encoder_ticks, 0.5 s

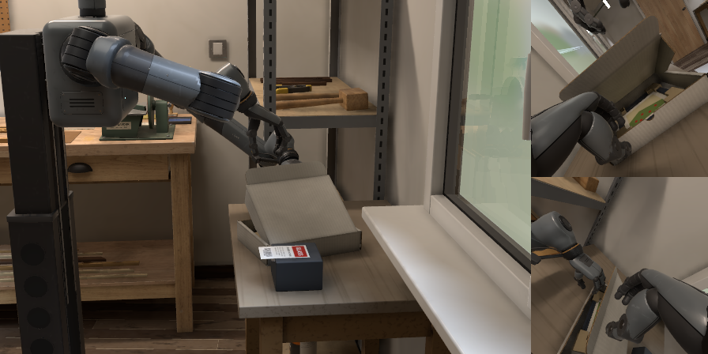R joints 69 32 -83 118 32 -83 91, 469 98 256, 0 -1 -100, 97 25 0, 42, tips 17 17 124, 26 76 125, 6 76 125, -15 76 121. L joints 27 51 -56 64 -34 45 71, 561 191 78, 14 -37 -92, -35 85 -39, 30, tips 17 -23 123, 26 -70 124, 6 -70 125, -15 -70 121. Torso joints 809. Base. Camera 446 -1736 699, 1 96 -27, 100 -1 0
2835,2412,1098,3394,2414,1104,3081,42,17,17,124,26,76,125,6,76,125,-15,76,121,2353,2627,1411,2772,1667,2555,2853,30,17,-23,123,26,-70,124,6,-70,125,-15,-70,121,809,0,0,2048

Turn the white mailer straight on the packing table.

2835,2412,1098,3395,2415,1104,3081,42,16,17,124,26,76,125,6,76,125,-16,76,121,2357,2613,1408,2760,1666,2554,2847,21,17,-28,123,26,-66,124,6,-65,125,-15,-65,121,809,0,0,2048
